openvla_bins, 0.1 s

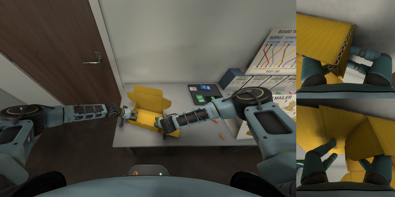R 106 162 686, 5 17 98, -99 -8 6, 58, tips 19 -29 130, 19 46 130, -19 30 130, -19 -30 130. L -111 128 744, 45 28 85, -88 0 47, 5, tips 19 13 107, 19 -8 108, -19 -14 108, -19 8 108. Base. Head 0 52. Camera 1453, 0 -61 -79

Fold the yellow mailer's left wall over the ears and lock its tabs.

126 123 121 128 127 130 129 128 128 128 128 121 128 128 128 129 128 128 128 128 128 128 128 128 128 0 128 128 128 128 128 128 128 128 128 128 128 128 128 128 128 128 128
